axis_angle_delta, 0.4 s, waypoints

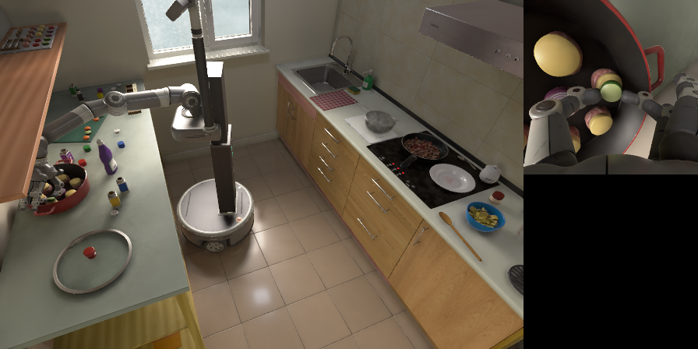R 666 590 52, -1 45 -89, 22 87 44, 30, tips 0 -27 158, 30 109 168, 0 26 160, -30 109 168. Base. Camera -294 1589 1122, -3 -73 -68, -100 4 0

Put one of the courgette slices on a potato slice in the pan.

position: 0.0 0.0 -0.2; rotation: 0.15 0.99 0.00 1.0; gripper: 2.9; thumb: 0.0 0.1 -0.1; index: 0.0 0.1 0.0; middle: 0.0 0.0 0.0; ring: 0.0 0.0 0.1
base: 0.0 0.0 -0.1
